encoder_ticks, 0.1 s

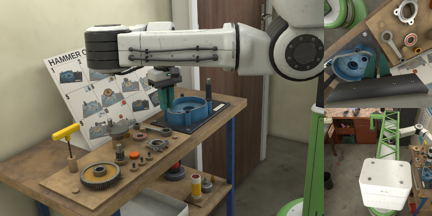R joints 54 91 97 98 -90 -83 -45, 221 -455 942, 0 0 -100, 96 -27 0, 14. Torso joints 406. Base. Camera 983 283 1376, -65 -65 -38, -68 73 -7
2658,3080,3153,3158,1027,1106,1533,14,406,0,0,2048

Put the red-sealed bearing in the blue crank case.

2619,3085,3155,3166,1023,1109,1672,14,406,0,0,2048
